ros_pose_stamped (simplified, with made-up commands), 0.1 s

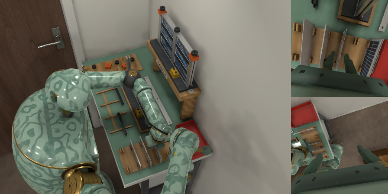R 438 -257 267, 1 0 -100, 0 -100 0, 110. L 435 -34 51, -1 19 -98, 100 4 0, 30. Base. Camera 176 -625 1259, 20 58 -79, 95 -32 1
right_pose: {position: {x: 0.4382, y: -0.2573, z: 0.2674}, orientation: {x: -1.000, y: 0.000, z: -0.004, w: 0.001}}
right_gripper: {position: 0.1100}
left_pose: {position: {x: 0.4351, y: -0.0339, z: 0.0515}, orientation: {x: -0.688, y: -0.719, z: -0.064, w: 0.069}}
left_gripper: {position: 0.0304}
base: {forward: 0.0000, left: 0.0000, turn_left: 0.000}

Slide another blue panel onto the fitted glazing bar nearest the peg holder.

right_pose: {position: {x: 0.4383, y: -0.2573, z: 0.2674}, orientation: {x: -1.000, y: 0.000, z: -0.004, w: 0.001}}
left_pose: {position: {x: 0.4356, y: -0.0340, z: 0.0508}, orientation: {x: -0.688, y: -0.719, z: -0.064, w: 0.069}}
left_gripper: {position: 0.0004}
base: {forward: -0.0001, left: 0.0000, turn_left: 0.000}
